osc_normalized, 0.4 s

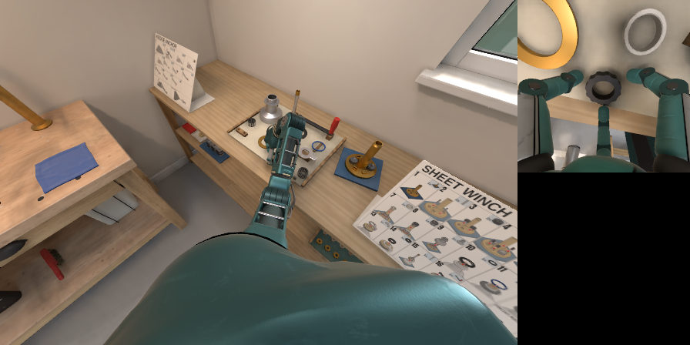R 555 -263 27, 0 0 -100, -97 -25 0, 68, tips 0 -40 152, 38 22 152, -37 21 152. Base. Camera 97 -24 640, 53 -19 -83, -33 -94 0

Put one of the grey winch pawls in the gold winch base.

[0.028, 0.013, 0.164, 0.002, 0.008, 0.001, 0.13, 0.000, 0.000, 0.000, -0.018, -0.007, 0.004, 0.000, 0.000, 0.000, 0.000, 0.000, 0.000]
